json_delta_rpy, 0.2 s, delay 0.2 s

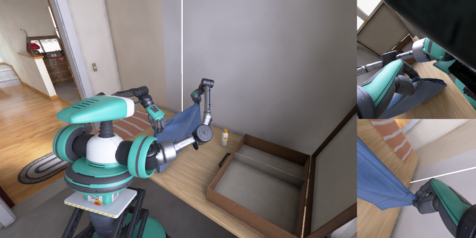R 668 -358 269, 33 -18 -93, 47 88 0, 0, tips 15 44 122, 17 59 126, 3 53 124, -13 50 122, -28 52 109. L 270 -198 269, -1 0 -100, 38 92 -1, 2, tips 15 -43 122, 19 -61 125, 4 -60 125, -13 -54 122, -28 -55 109. Base. Camera -436 -517 785, 83 23 -50, 26 -97 -1

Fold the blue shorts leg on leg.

{"right": {"position": {"x": -5.5, "y": -4.9, "z": 22.8}, "rotation": {"roll": -0.1, "pitch": -0.5, "yaw": 0.0}}, "left": {"position": {"x": -5.7, "y": -5.0, "z": 22.8}, "grip": 0.00}}
